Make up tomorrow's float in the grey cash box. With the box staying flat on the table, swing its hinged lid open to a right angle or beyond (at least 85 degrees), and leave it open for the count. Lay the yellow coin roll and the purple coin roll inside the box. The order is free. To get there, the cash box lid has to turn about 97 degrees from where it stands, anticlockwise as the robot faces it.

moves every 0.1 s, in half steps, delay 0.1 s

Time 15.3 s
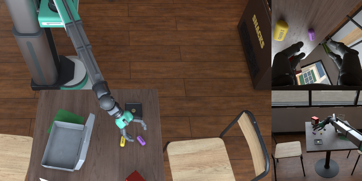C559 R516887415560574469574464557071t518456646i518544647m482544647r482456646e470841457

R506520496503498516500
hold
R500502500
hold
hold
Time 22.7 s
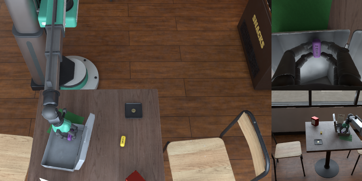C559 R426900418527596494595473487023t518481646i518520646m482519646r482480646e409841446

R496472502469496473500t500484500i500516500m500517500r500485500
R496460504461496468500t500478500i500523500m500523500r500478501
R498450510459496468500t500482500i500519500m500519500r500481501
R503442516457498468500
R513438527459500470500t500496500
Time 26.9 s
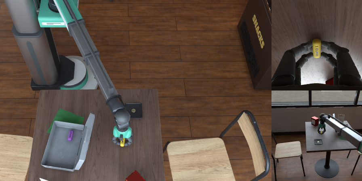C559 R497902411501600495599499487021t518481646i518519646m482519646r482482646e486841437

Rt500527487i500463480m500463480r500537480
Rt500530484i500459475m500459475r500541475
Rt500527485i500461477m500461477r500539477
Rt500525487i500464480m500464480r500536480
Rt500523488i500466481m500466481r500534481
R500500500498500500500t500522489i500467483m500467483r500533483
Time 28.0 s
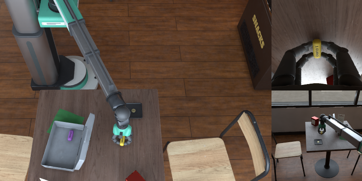C559 R496902412500598483599497485017t519484645i518517646m482518646r482484646e485841445

R487464521450506498500
R483454525450508496500
R479446529452510494500
R472442533454512492500
R468440539456512490500
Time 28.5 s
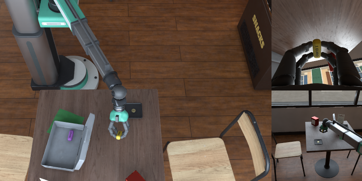C559 R491890416500580441597486481017t519484645i518517646m482518646r482484646e480841475

R460440546461512486500
R452444552465514482500
R441452557471516479500
R433462561477518475500
R423474560485518473500
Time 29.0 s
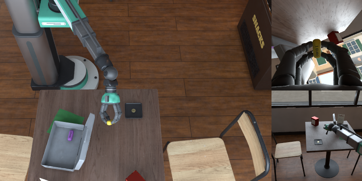C559 R479875429501555416590464477017t519484645i518517646m482518646r482484646e467841502

R415484554491518470500
R406492538496518468500
R399500519500520466500
R398508495504520466500
R403512475508520466500
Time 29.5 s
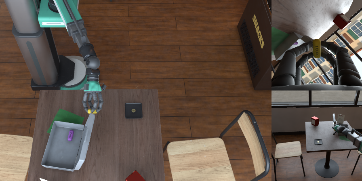C559 R454871441500548412570438466017t519484645i518517646m482518646r482484646e444841517

R412518450510522466500
R425520430511524469500
R438526417513524471500
R446528411517522473500
R452532410519522475500
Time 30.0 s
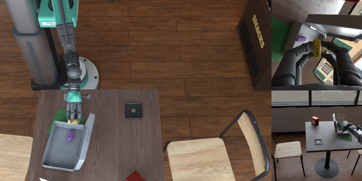C559 R432876425499557418539425447017t519484645i518517646m482518646r482484646e427841500

R458534412521524477500
R466536420523524479500r500531484
R471540427527522481500
R475542435531520485500
R479544445535518488500
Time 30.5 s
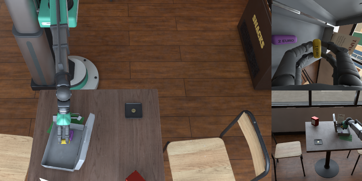C559 R421886402496574433509433426017t519484645i518517646m482518646r482484646e419841468

R484542455537518488500
R486538463539516490500
R491532474536512494500
R495524482532510496500
R497516488524508497500
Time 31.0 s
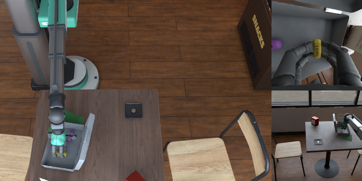C559 R416898391496593463491463408017t519484645i518517646m482518646r482484646e416841439

R496510490518506497500
R498504496510502498500
R500500498504500500500
hold
R500500500
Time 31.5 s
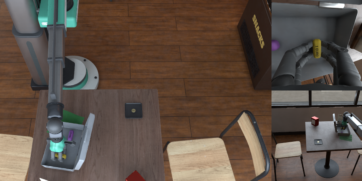C559 R416901389497597477486477404017t519484645i518517646m482518646r482484646e416841428

Rt500517492i500475488m500474488r500524489
R500500502498500500500t500506498i500491497m500491497r500509497
Rt500499500i500501500m500501500r500499500
R500498500496500500500t500498500i500502500m500502500r500498500
R500496500492500502500t500497500i500503500m500503500r500497500
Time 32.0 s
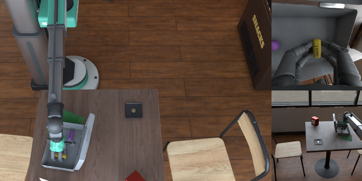C559 R416901390496597476486476404020t519483646i518518646m482519646r482483646e416841429

R500492504484500501500t500497500i500503500m500503500r500497500
R502486508476500499500t500487500i500513500m500513500r500486500
R501476512466500498500t500482500i500517500m500517500r500481500
R499464512460498498500r500484500
R500454510456498498500t500492500m500508500
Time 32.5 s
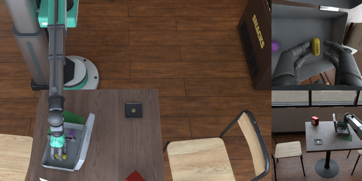C559 R416897390497591459486459410043t519470646i518530647m482530646r482471647e416841441

R500444506454500498500
R500436502452498498500
R500430500452498498500
R500428498452498498500
R500428498454498498500
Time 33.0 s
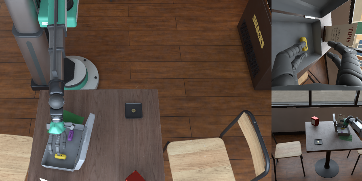C559 R416881391500565424485425436059t519462646i518538646m482538646r482462646e414841462

R498434496460498498500
R498444496470498499500
R498464498482500499500
hold
hold
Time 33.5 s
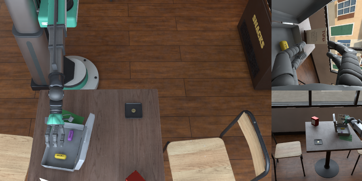C559 R416864390502538408485409462059t519462646i518538646m482538646r482462646e412841471

hold
hold
hold
hold
hold
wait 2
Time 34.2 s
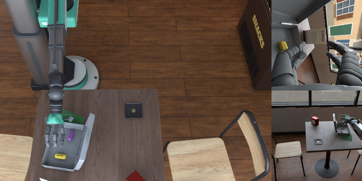C559 R416864390502538407484409463059t519462646i518538646m482538646r482462646e412841472

hold
hold
hold
hold
hold
hold
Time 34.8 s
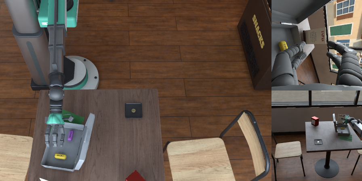C559 R416864390502538407484409462059t519462646i518538646m482538646r482462646e412841472

done
